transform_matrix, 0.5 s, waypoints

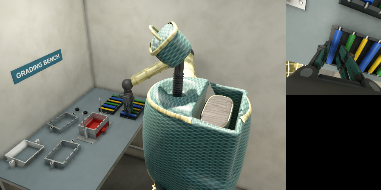R 572 -472 60, 0 0 -100, 5 -100 0, 31. Base. Camera -201 869 1084, 38 -78 -50, -90 -43 -1
matrix: 0.999 0.050 -0.003 0.572 0.050 -0.999 0.004 -0.472 -0.003 -0.004 -1.000 0.060; gripper: 0.031
base: 0.000 0.000 0.000

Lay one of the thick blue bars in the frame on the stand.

matrix: 0.999 0.050 -0.003 0.573 0.050 -0.999 0.004 -0.472 -0.002 -0.004 -1.000 0.034
